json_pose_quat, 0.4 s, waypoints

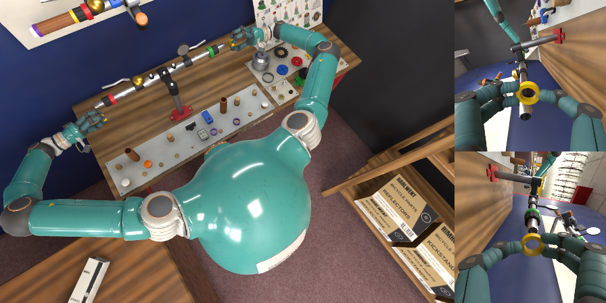R 567 -310 178, 21 98 1, -21 4 98, 25, tips 0 -20 129, 12 23 130, -12 23 131. L 525 274 163, 15 -99 -7, 29 12 -95, 25, tips 0 20 129, 12 -23 130, -12 -22 130. Base. Camera -67 134 932, 28 -21 -94, -54 -84 3
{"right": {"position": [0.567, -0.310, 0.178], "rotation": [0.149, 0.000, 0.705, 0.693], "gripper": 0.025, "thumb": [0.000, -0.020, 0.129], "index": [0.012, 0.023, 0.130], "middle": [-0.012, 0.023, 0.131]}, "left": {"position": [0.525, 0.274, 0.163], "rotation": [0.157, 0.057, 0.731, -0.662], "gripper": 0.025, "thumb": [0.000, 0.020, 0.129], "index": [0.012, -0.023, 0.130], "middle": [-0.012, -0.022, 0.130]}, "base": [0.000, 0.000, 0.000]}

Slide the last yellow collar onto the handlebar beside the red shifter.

{"right": {"gripper": 0.011, "thumb": [0.000, -0.007, 0.122], "index": [0.012, 0.011, 0.124], "middle": [-0.012, 0.011, 0.125]}, "left": {"position": [0.566, 0.316, 0.180], "rotation": [0.171, -0.026, 0.702, -0.690], "gripper": 0.011, "thumb": [0.000, 0.007, 0.122], "index": [0.012, -0.011, 0.125], "middle": [-0.012, -0.011, 0.125]}}
